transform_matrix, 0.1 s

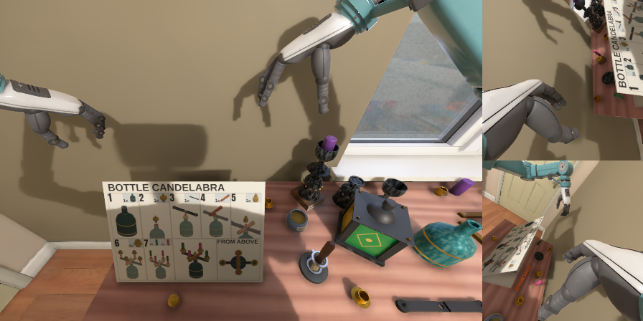R 535 -100 395, 0 0 -100, 33 94 0, 96, tips 15 -12 123, 21 106 124, 4 106 125. L 541 376 314, 23 23 -95, -70 71 0, 50, tips 15 -14 125, 21 -79 125, 4 -80 125. Base. Head 0 39. Camera 216 0 511, 77 0 -63, 0 -100 0
right matrix: -0.943 0.333 0.001 0.535 0.333 0.943 -0.001 -0.100 -0.001 -0.001 -1.000 0.395; gripper: 0.096; thumb: 0.015 -0.012 0.123; index: 0.021 0.106 0.124; middle: 0.004 0.106 0.125
left matrix: -0.674 -0.701 0.233 0.541 -0.663 0.713 0.227 0.376 -0.325 -0.001 -0.946 0.314; gripper: 0.050; thumb: 0.015 -0.014 0.125; index: 0.021 -0.079 0.125; middle: 0.004 -0.080 0.125
base: 0.000 0.000 0.000
head: 0.001 0.687

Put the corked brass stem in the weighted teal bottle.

right matrix: -0.943 0.334 0.001 0.538 0.334 0.943 -0.001 -0.095 -0.001 0.000 -1.000 0.385; thumb: 0.015 -0.009 0.124; index: 0.021 0.103 0.125; middle: 0.004 0.103 0.125
left matrix: -0.673 -0.702 0.232 0.541 -0.665 0.712 0.225 0.376 -0.323 -0.003 -0.946 0.314
